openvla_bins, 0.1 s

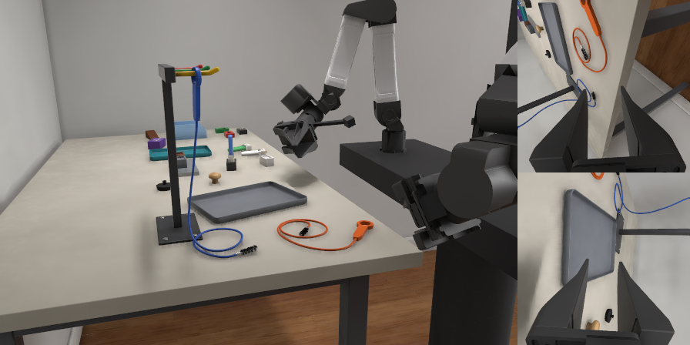R 98 -57 1087, -47 58 -67, -41 -81 -41, 32. L 228 64 641, -48 38 79, 32 91 -25, 36. Camera 331, -3 -96 -26

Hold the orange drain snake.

127 130 123 134 120 133 107 126 127 131 122 138 137 122
